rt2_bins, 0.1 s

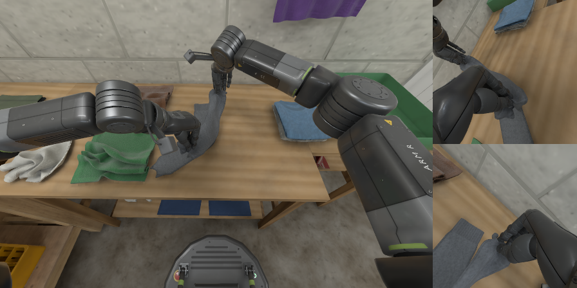R 683 -3 893, 0 0 -100, 99 12 0, 0, tips 15 38 124, 22 51 126, 3 46 124, -12 46 122, -28 48 109. L 413 77 894, 0 0 -100, -70 72 0, 0, tips 15 -41 126, 22 -52 126, 4 -49 126, -12 -47 122, -27 -49 110. Base. Head 0 46. Camera 144 1 1272, 59 0 -81, 0 -100 0

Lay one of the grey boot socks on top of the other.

0 128 132 126 128 128 127 255 128 128 128 128 128 128 128 128 128 128 128 128 128 128 128 128 134 126 129 128 126 255 128 128 128 128 128 128 128 128 128 128 128 128 128 128 128 128 128 128 128 128
